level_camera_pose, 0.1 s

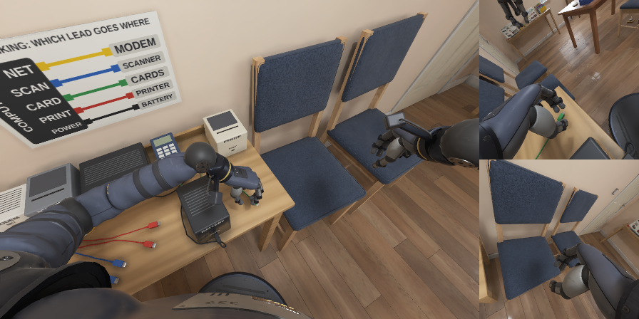R 355 426 311, -13 99 6, 41 0 91, 28, tips 15 25 125, 24 68 125, 6 69 125, -10 40 66, -21 39 59. L 21 572 258, 3 99 -14, -98 0 -21, 20, tips 15 -29 124, 24 -64 125, 6 -64 126, -10 -40 66, -21 -39 60. Base. Head 9 54. Camera 685, 0 81 58, 100 0 0
R589606328487599506541500591028t500500500i500500500m500500500r500500500l500500500 L505643314503599486402500479020t500500500i500500500m500500500r500500500l500500500 B500500500 E500500

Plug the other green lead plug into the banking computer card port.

R589607328487599506541500591029m500501501 L507648322506599487409500459020m500499500
